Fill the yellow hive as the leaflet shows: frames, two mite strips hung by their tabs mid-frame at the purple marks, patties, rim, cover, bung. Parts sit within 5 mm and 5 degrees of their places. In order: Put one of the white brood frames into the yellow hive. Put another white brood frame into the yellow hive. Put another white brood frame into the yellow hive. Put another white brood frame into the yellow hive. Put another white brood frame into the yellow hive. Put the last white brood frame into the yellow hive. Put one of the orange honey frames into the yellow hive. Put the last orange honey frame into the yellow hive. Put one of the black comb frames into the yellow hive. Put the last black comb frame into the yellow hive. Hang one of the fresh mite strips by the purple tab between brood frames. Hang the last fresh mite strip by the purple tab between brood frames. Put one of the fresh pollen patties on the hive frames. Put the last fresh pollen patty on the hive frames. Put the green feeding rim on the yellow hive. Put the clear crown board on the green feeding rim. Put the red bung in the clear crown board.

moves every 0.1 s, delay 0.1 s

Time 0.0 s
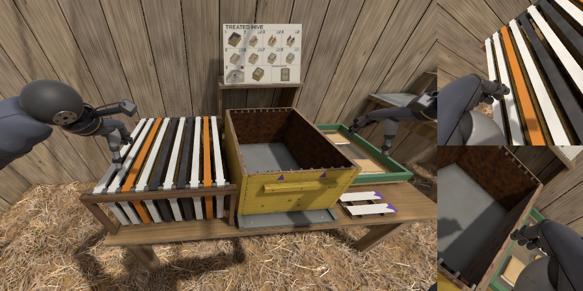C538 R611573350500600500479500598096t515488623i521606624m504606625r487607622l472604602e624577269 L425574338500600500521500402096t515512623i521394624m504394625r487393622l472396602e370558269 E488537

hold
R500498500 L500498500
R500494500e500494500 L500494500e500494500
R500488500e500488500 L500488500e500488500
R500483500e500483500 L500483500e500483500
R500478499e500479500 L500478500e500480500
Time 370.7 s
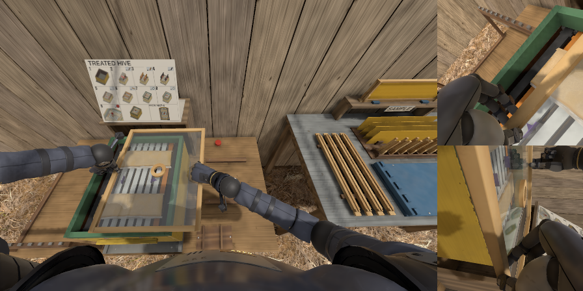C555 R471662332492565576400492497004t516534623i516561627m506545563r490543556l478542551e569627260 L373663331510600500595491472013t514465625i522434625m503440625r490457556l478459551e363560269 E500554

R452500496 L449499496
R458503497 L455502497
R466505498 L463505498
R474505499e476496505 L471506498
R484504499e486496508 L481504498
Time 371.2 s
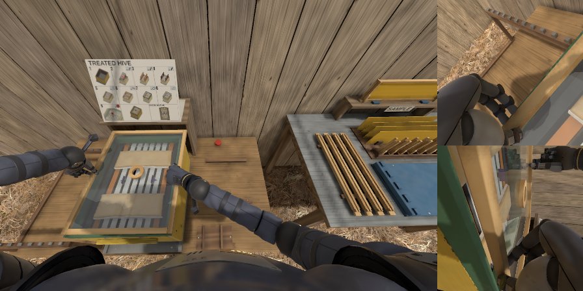C555 R447664331492565576400492497004t516534623i516561627m506545563r490543556l478542551e545629260 L349665330510599500595490472013t514465625i522434625m503440625r490457556l478459551e361560263 E500554

R491502500e493497507 L488501499
R497500500e497498504 L494499499
Re499499502
hold
hold
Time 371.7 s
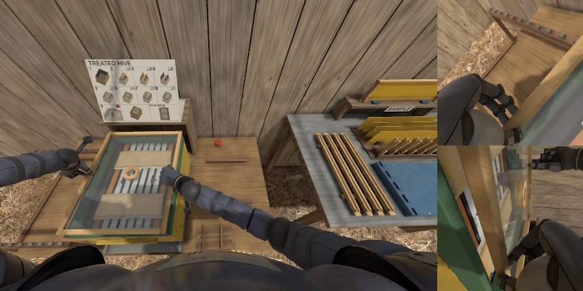C555 R441667331492565576400492497004t516534623i516561627m506545563r490543556l478542551e541628263 L343667330510600500595491471013t514465625i522434625m503440625r490457556l478459551e361561264 E500554

R502502500500500501500 L499500497500500501500
R502508501e503499504 L499503496
R503511501500500501500e503498506 L500507496499500501500
R502510501e502498505 L500508497
R502509500 L499507498500500501500
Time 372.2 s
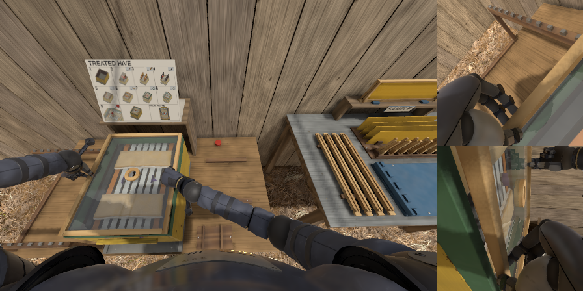C555 R441671331491565575401490496004t515534623i516561627m506545563r490543556l478542551e541628264 L343670329509600499596491472013t514465625i522434625m503440625r490457556l478459551e362562265 E500554

R501506500500500500500 L499504498
L499500498
L499498498
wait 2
Rt501520493i504473489 L499500499t497476491i499511497m502512495
Rt500501500i500499500 Lt501500500i500501500m500501500
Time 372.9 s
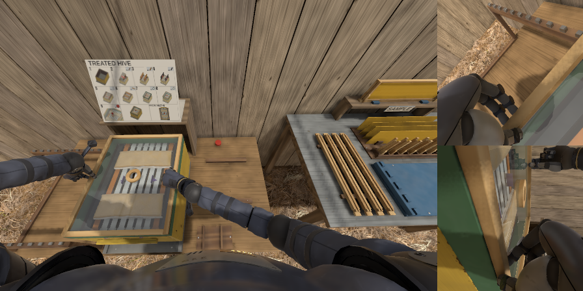C555 R441673331490565575401490496004t515534623i516561627m506545563r490543556l478542551e541628264 L343673329508600500596492473013t514465625i522434625m503439625r490457556l478459551e362564267 E500554

Rt500499500i499502500 Lt500501500i500498500m499499500
Rt499498499i499503499 L500500499t499502499i500497500m499497500
Rt500496499i499502499 Lt499502499i500496500m499496500
Rt500492500i499507499m500500502r500499502l500499501 Lt499510499i500492500m500492500r500501502l500501501
Rt500491501i499510499m500500504r500497503l501497503 Lt499512499i501493500m502493500r500500504l501503503
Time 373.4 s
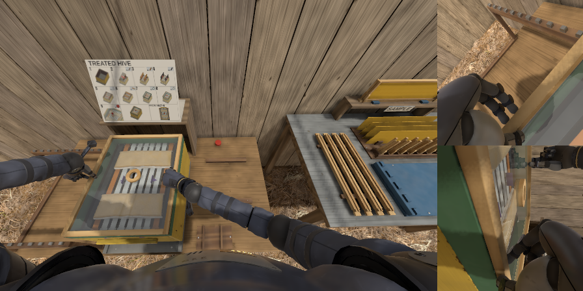C555 R441673331491565575401490496009t516531623i516565626m506545563r490543556l478542551e541628264 L342673329508600500596492472021t515469625i522430625m503436625r490457556l478459551e362564267 E500554

Ri499506499m500499504r500498506l501498505 Lt500508499i501497500m503495500r500501503l501502505
Ri500501500m500499508r500499504 Lt500502500i501502500r500502506
Rm500499507l500500502 Li500504500r500502505l500500502
R500497500m500500502r500500502l500500502e504498506 L500496500r500501505l500500502
R500491500m500500502r500500502e508496513 L500490500t501499500r500500502
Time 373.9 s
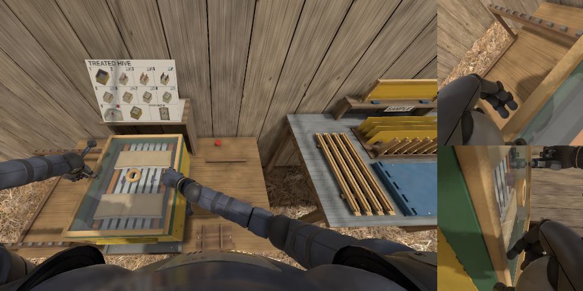C555 R441673331491565575401490496021t515522624i515572626m506543572r490540562l479539556e541628265 L342673329508600500596492472036t514479624i523427625m506429625r490460563l479461556e362564267 E500554

R501480500r500500502l500500502e510495516 L500480500r500500502l501500502
R501468500r500500502e511494515 L501468500t500499500r500500501
R506465502500502501500t500492501i500508500r500500502l500500502e512495511 L502465498500501500500l500500502
R516471505499505502500t500483501i500516500e515498504 L504472495500502500500
R528480509498508504500r500500501l501500501 L507483491501503501500
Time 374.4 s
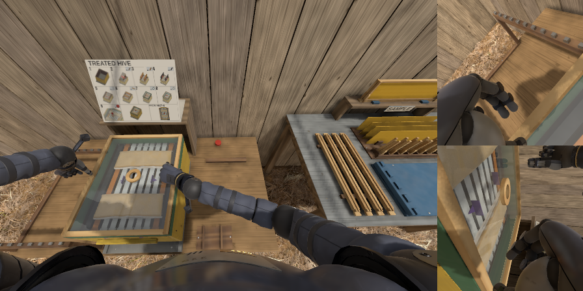C555 R442661332491565576401489497024t515520624i515574626m506543574r490540565l478539559e546625271 L343661328508600500596492472034t515478624i523428625m506429625r490460566l479461559e359558260 E500554

R539487514497512505500 L509492489502504501500
R547492518497514506500 L511498487502505501500
R550494519497515507500 L512500486501505501500
R550495518497515507500 L512500485501505501500
R549494518497516506500 L512499485502506501500
